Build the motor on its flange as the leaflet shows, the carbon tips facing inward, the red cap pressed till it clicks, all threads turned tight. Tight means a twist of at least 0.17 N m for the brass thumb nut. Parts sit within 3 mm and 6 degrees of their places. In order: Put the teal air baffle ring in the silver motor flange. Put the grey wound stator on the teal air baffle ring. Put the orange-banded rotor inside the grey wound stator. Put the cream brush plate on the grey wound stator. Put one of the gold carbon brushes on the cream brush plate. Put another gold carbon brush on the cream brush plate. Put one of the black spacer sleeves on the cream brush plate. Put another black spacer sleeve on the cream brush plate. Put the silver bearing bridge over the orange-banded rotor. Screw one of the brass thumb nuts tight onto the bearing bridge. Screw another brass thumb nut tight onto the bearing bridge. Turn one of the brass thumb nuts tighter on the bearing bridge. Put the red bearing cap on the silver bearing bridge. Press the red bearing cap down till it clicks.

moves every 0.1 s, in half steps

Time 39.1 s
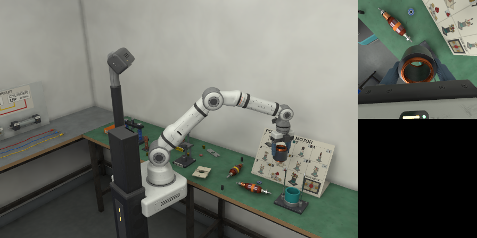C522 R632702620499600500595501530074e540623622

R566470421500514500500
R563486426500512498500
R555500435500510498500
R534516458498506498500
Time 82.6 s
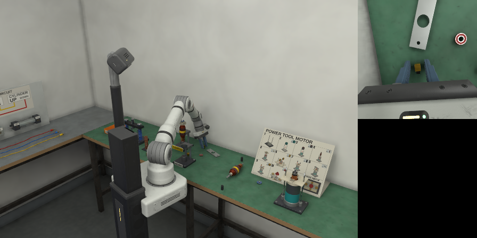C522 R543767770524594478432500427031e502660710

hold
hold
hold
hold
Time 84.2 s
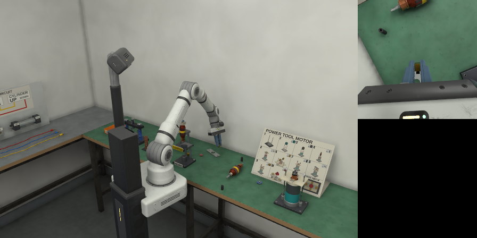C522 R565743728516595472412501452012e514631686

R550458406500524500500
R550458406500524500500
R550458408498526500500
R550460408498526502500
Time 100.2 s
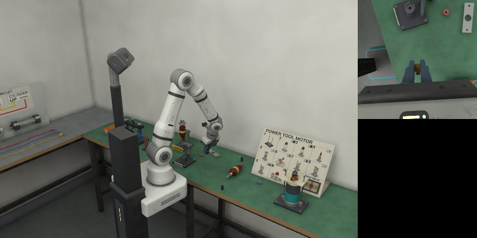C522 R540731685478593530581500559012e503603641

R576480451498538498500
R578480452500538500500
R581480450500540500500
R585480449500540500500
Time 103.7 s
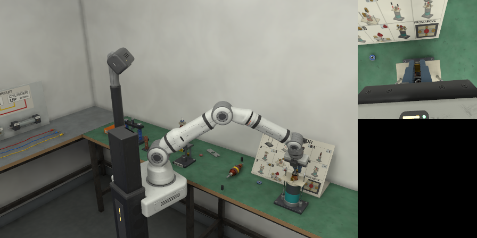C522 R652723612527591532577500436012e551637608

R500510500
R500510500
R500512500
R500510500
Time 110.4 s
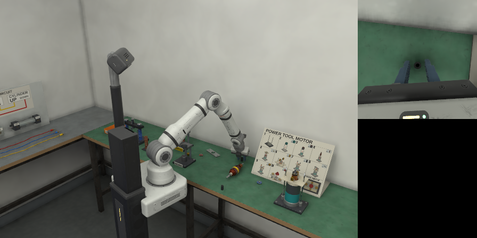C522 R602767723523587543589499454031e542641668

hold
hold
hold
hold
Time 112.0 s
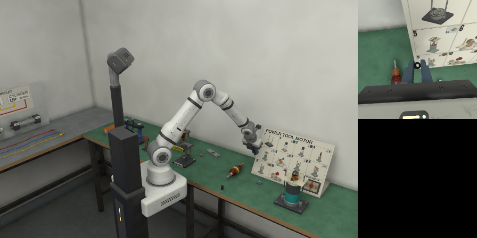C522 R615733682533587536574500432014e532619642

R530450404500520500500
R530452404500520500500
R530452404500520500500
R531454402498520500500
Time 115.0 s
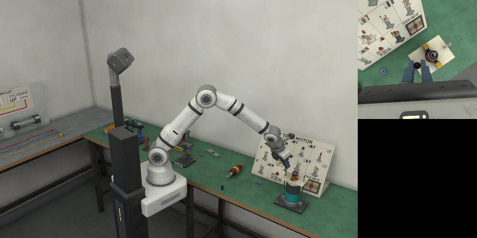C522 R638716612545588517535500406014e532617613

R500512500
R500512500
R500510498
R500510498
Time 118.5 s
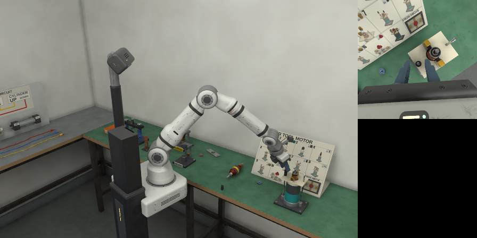C522 R637719612545588517535500406033e533617613

R442464515500486502500
R419492521501478506500
R406520525501472506500
R401540526501468506500
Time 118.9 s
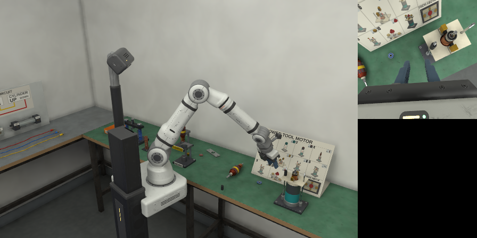C522 R619718617539589525551502414033e523611614

R403550526501466504500
R406554525503466505500
R408558525503464505500
R410560526503462505500
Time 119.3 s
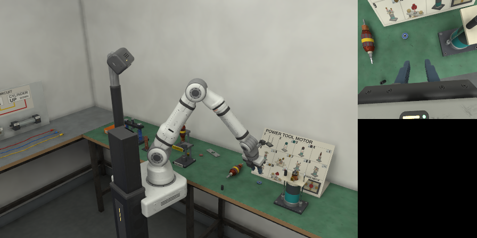C522 R599729622529589535571504429033e520609613

R410560524503462505500
R410560524506464503500
R410558524506464501500
R408558525506464501500
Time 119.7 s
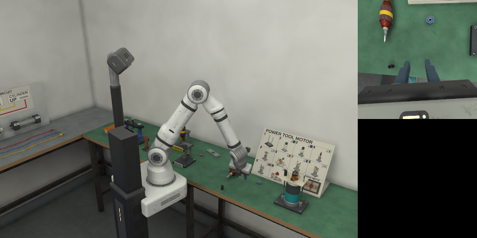C522 R581742627518588544586507450033e522610611

R406556525508464501500
R406550525508466501500
R402542524506470499500
R414530522504476499500
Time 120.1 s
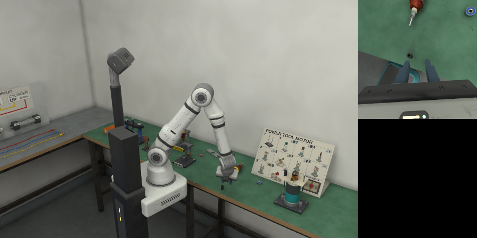C522 R561752632508585552595509471033e527613609

R451514513
hold
hold
R503520517486502497500
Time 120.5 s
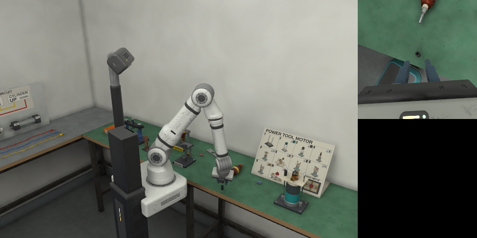C522 R557753634507585552596508474033e527614609

R506542534472504495500
R505552538470504496500
R505550527478502498500
R503544517488502498500
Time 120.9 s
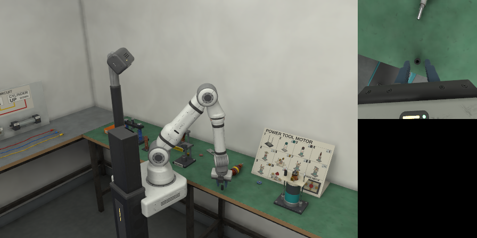C522 R559764641510593535596501471033e533617620

R502534513
R501520506
R502506502500500500500
hold
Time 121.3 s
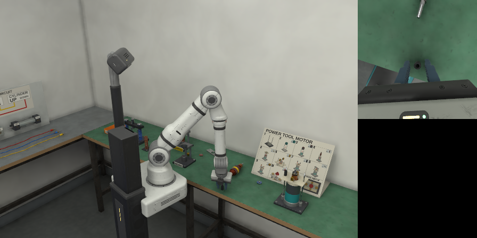C522 R559767642510593534596500470033e538621622

hold
R500498500500500500467
hold
hold
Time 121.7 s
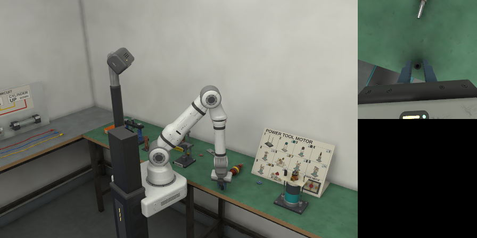C522 R559767642510593534596500471025e537621622

hold
hold
hold
R502498498
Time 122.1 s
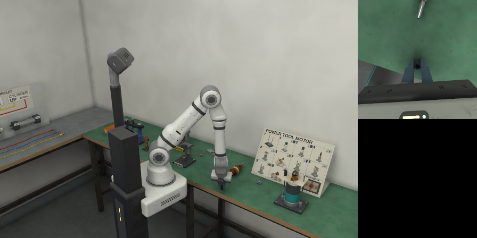C522 R559767642510593534596500471014e537621622

R511484494500502500500
R527466489500506500500
R545454480500514500500
R560452473498522500500
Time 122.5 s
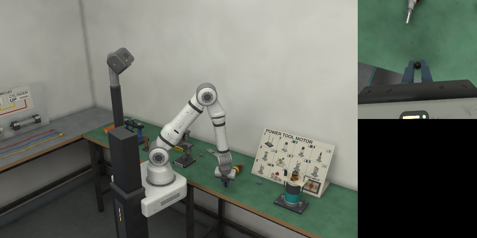C522 R565760639512593533593501464014e533617620

R569450468498526500500
R573446467498528500500
R578442466498532500500
R580440462500534500500
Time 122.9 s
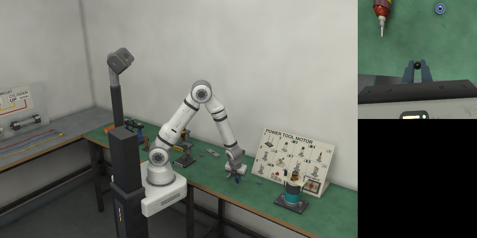C522 R579750633518594529585500448014e526612618

R582440463500534500500
R583440461498534502500
R583438461498536500500
R583438461500536500500
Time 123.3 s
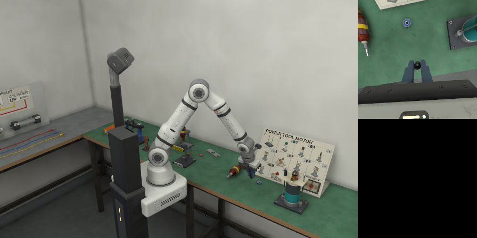C522 R598736624524594523568500426014e523610617

R583440461500534500500
R583442461500534500500
R585442461500534498500
R585442461500532498500
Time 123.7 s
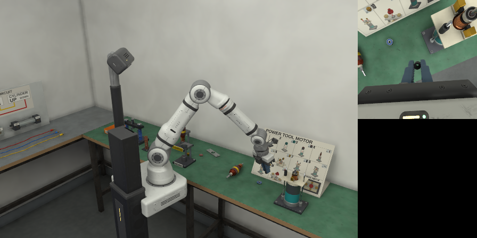C522 R613725616528594517551501414014e525611615

R585442459500532498500
R585446459500532498500
R587446460501530496500
R587450460501528496500
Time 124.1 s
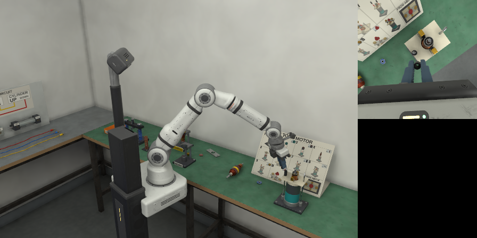C522 R633712607533594510528500404014e530615613

R589454458500526498500
R590462456500526498500
R585484459501522496500
R574506465501516496500
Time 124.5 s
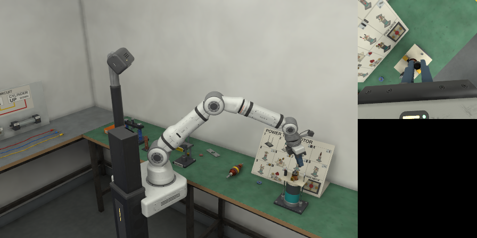C522 R649706599535594505512501401014e541625610

R547526478
R520534492
R504522499
R500508500
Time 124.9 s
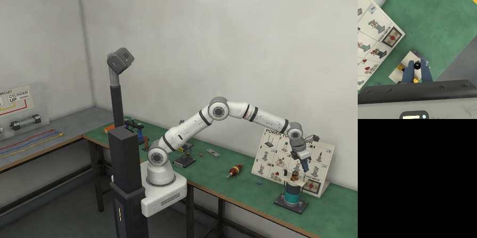C522 R656711596536593504509501400014e547631609

hold
hold
R498500500
R498502500
R500506500500500502500
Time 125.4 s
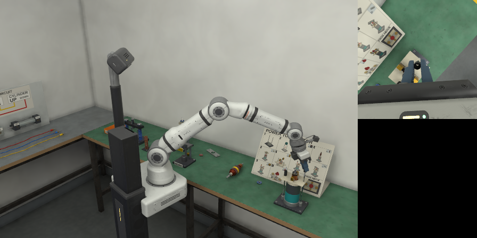C522 R656712596536593504509501400014e547631609

R500508500
R500510500
R498510500
R500510500
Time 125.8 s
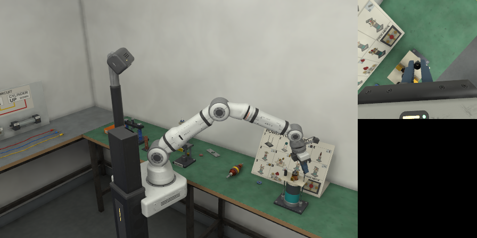C522 R656714596535594504509501400014e547632609

R500512500
R500512500
R500510500
R500510500
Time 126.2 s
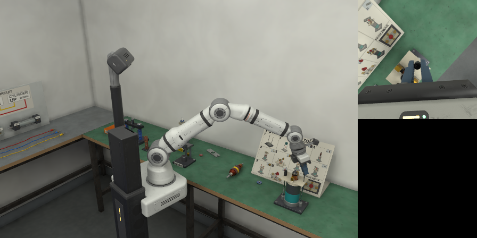C522 R656716596535594504509501400014e548633609

R500512500
R498512500
R498510500
R500510500
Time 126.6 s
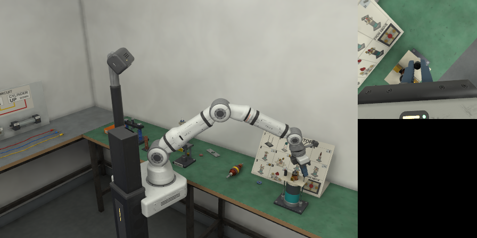C522 R656718596535594504509501400014e548633609

R500512500
R500512500
R500510500
R500510500
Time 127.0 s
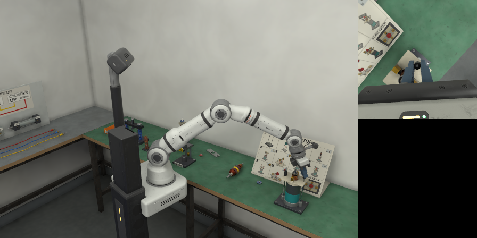C522 R656721596535594504509501400014e549634609

R500510500
R500510500
R500510500
R500510500
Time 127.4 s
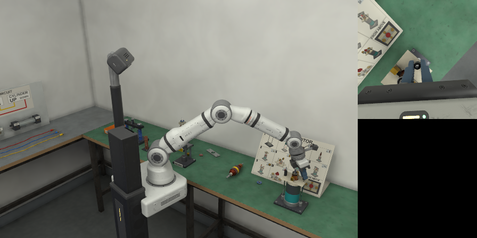C522 R656723596535594504509501400014e550635608

R498510500
R498510500
R500512500
R500512500
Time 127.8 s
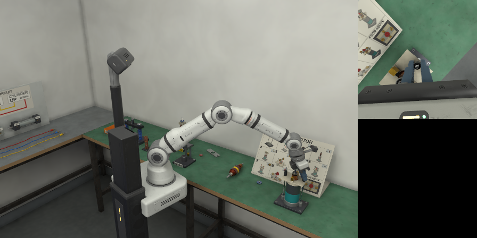C522 R656726596535594504509501400014e550636608

R500512500
R500510500
hold
hold
R500500500
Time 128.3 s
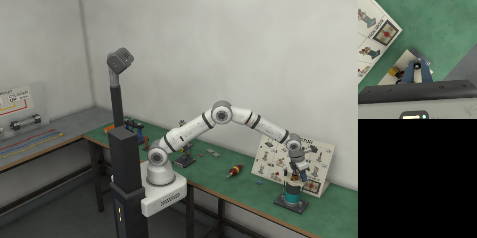C522 R656726596535594504509500400014e551636608

hold
hold
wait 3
R500502500500500500519
hold
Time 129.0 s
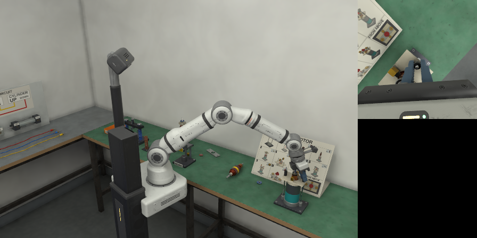C522 R656726596535594504509501400015e551636608

hold
R500500500
hold
hold
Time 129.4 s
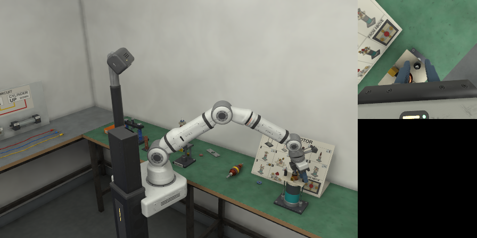C522 R656727596535594504509501400033e551636608

R500488500
R500470500
R496446501498500500500
R489428506498498500500
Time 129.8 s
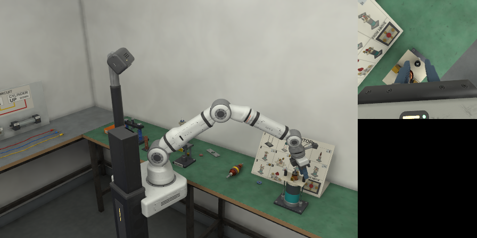C522 R655721596535594503509500400033e549634609

R473426525496494499500
R451444554496486501500
R437468576494480501500
R433488585492476500500
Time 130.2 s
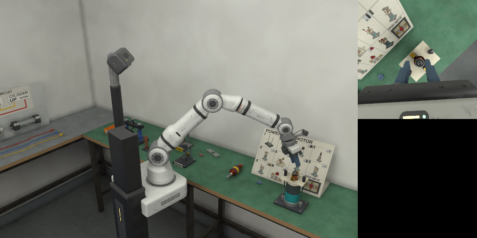C522 R645709608535594503520496402033e539623614

R432506589492474500500
R434516591493472503500
R436522592493470503500
R438526590493470503500
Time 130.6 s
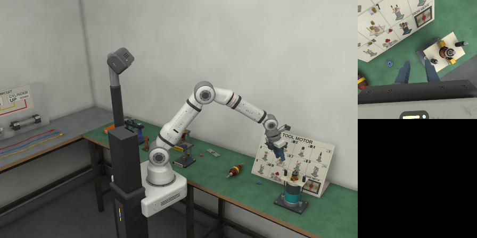C522 R631712627533594505540491409033e530615622

R438530590494470501500
R438532590494468501500
R438532590492466500500
R440534590492466500500
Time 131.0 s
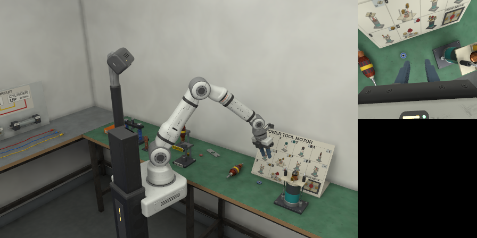C522 R618719646532595507560486421033e524611629

R442534589494466501500
R442536589493466503500
R440538588493464503500
R440538590494462501500
